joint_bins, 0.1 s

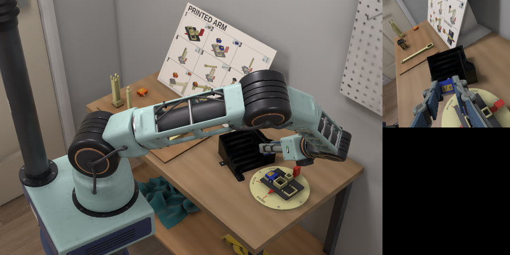R joints 40 62 31 89 -155 -56 -120, 542 46 142, -2 78 -62, 99 -8 -12, 27. Torso joints 425. Base. Camera -258 -858 1211, 39 66 -64, 86 -51 0

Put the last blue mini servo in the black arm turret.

120 141 114 97 131 98 121 1 128 128 128 128
